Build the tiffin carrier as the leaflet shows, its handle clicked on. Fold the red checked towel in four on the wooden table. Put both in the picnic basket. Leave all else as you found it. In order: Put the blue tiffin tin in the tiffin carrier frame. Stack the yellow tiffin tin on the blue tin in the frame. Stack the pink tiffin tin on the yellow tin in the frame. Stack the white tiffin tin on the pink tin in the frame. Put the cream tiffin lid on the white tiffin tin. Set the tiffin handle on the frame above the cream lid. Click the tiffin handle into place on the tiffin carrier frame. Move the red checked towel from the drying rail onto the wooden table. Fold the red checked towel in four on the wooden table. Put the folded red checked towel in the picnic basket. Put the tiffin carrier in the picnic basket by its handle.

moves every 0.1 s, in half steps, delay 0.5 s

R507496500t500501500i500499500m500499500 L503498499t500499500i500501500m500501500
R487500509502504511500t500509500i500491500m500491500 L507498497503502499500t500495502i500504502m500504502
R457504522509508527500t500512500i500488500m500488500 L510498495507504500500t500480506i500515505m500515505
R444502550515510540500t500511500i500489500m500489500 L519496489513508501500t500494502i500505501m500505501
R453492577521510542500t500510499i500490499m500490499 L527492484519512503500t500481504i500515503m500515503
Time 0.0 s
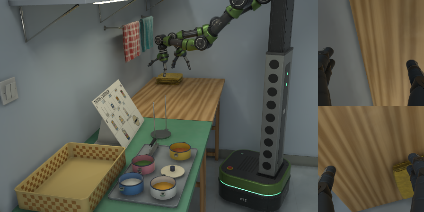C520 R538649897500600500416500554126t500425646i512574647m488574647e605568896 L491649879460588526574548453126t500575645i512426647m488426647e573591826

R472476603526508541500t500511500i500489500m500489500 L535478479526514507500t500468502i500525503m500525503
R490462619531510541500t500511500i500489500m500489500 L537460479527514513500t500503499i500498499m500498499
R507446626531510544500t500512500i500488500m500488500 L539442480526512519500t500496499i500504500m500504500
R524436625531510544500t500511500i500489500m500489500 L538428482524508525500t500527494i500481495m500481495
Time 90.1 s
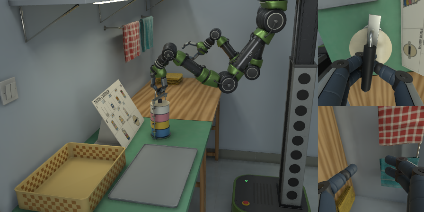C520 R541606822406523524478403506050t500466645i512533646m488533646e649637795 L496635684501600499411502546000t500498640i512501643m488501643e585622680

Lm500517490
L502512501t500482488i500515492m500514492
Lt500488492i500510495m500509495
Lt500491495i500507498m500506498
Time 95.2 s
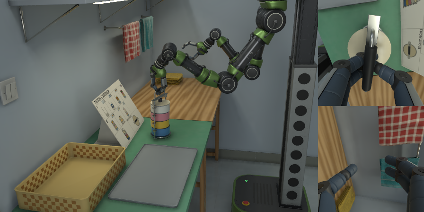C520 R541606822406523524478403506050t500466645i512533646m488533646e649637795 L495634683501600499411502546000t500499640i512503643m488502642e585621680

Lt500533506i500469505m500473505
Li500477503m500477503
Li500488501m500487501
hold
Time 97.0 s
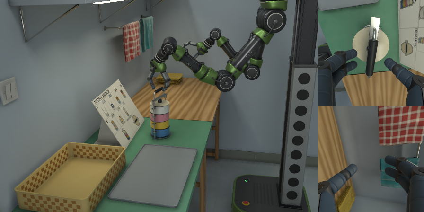C520 R541606822406523524478403506050t500466645i512533646m488533646e649637795 L495623683501600499412502547047t500533645i512468647m488468647e580618680

L522492526436580533500
L520488527433584533500t500501500
L519482526433584533500
L518478528432584532500
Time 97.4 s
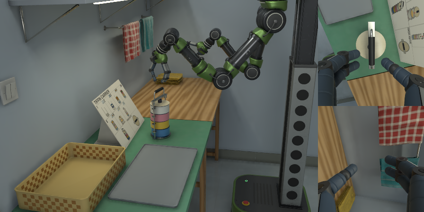C520 R541606822406523524478403506050t500466645i512533646m488533646e649637795 L496615684493599487420502560039t500528645i512472646m488471646e579616681

L516474531430584531500
L517472537428584530500
L521472542430584528500
L523472546428582527500
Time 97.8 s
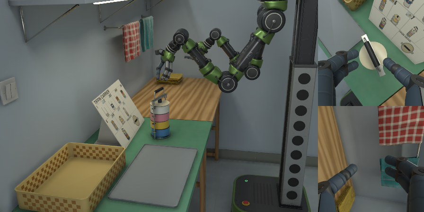C520 R541606822406523524478403506050t500466645i512533646m488533646e649637795 L499613688462585463454517587044t500531646i512470646m488470646e587623687

L527476551427582525500
L532482554426582524500
L537490557427584522500
L540496559428582520500
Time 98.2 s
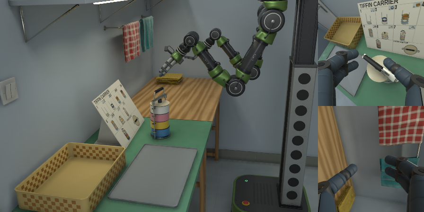C520 R541606822406523524478403506050t500466645i512533646m488533646e649637795 L501608694425555462497554584044t500531646i512470646m488470646e602630690

L544504554433576516500
L542508549439568513500
L537510538451554509500
L527508529465540506500
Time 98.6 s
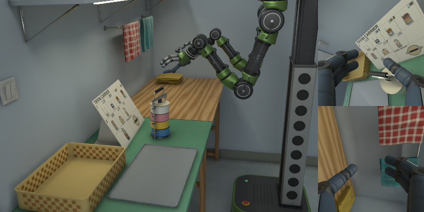C520 R541606822406523524478403506050t500466645i512533646m488533646e649637795 L506604704406530486520585549044t500531646i512470646m488470646e613634689

L516506515481522504500
hold
hold
hold
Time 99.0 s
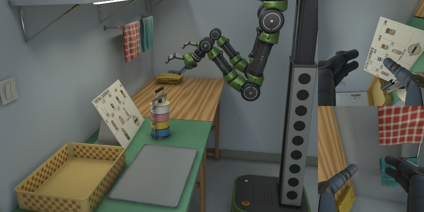C520 R541606822406523524478403506050t500466645i512533646m488533646e649637795 L512605712404522514524597510044t500531646i512470646m488470646e619636688

L503498499500500500500
hold
B500496500
B499484499
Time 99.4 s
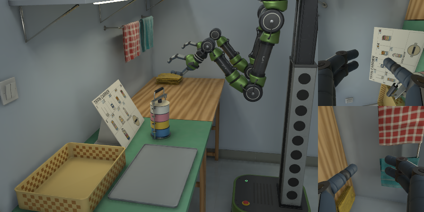C520 R541606822406523524478403506050t500466645i512533646m488533646e649637795 L514606715406522524522597495044t500531646i512470646m488470646e623637687

B499468499
B499456498
B499454498
B498461498
B499477499
L497502482
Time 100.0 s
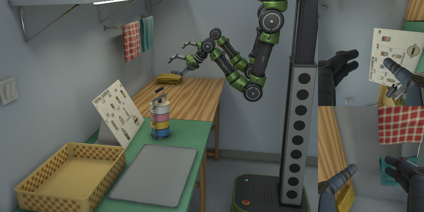C520 R542606826406523525478403505050t500466645i512533646m488533646e651637800 L515606719406523524522597496044t500531646i512470646m488470646e624637693

hold
hold
hold
hold
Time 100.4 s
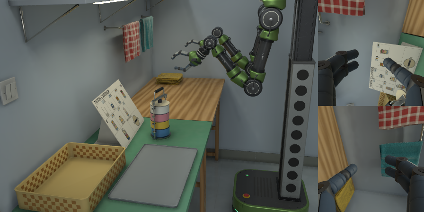C520 R548607846406523525478403507050t500466645i512533646m488533646e655637814 L521605739406522525522597494044t500531646i512470646m488470646e628637707

hold
hold
hold
hold
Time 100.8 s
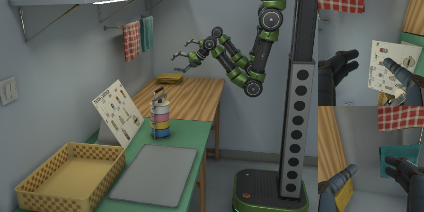C520 R547606842406523525478403505050t500466645i512533646m488533646e655637815 L519606735406523525522597495044t500531646i512470646m488470646e628637708

hold
hold
hold
R491496503t500504500i500496500m500496500 L490494508t500498500i500502500m500502500
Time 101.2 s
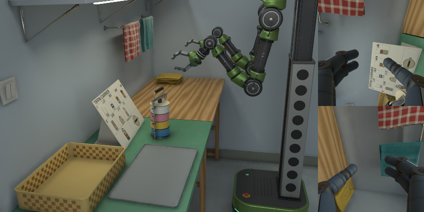C520 R548606845406523525478403506050t500466645i512533646m488533646e656637816 L520605738406522525522597495044t500531646i512470646m488470646e628637709

R473490504501500503500t500505499 L474490514501500503500t500493498i500505499m500505499
R442480505t500517495i500487497m500487497 L445480527t500498500i500502500m500502500
R412470508501500506500t500504499i500497499m500497499 L420474539501500506500t500492498i500506499m500506499
R389458507503500507500t500515496i500487497m500487497 L399460554501500506500t500502501i500499501m500499501
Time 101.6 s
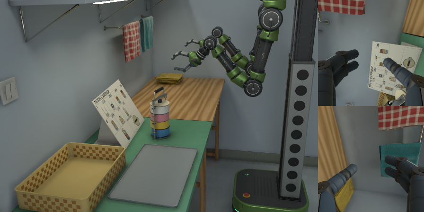C520 R547606844406523525478403506050t500466645i512533646m488533646e656637815 L520606737406522525522597495044t500531646i512470646m488470646e628637708

R377448507502500508500t500493503i500504502m500504502 L389452562500500507500
R375438503502500508500 L388440568502498508500
R379432501502500508500i500507502m500507502 L394432570502498508500
R382424495502500508500t500496501 L399424573502500508500
